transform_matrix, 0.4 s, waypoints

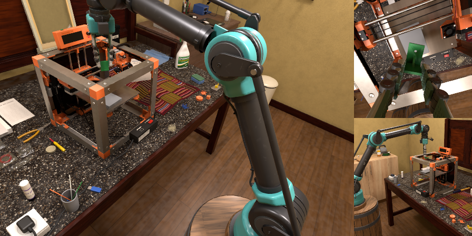R 763 466 377, 0 0 -100, 31 -95 0, 29. Camera -50 359 778, 75 -19 -63, -15 -98 12
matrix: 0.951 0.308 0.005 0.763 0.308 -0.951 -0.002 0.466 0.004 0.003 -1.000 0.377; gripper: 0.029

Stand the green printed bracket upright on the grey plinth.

matrix: 0.951 0.308 0.005 0.763 0.308 -0.951 -0.002 0.468 0.004 0.003 -1.000 0.298; gripper: 0.019
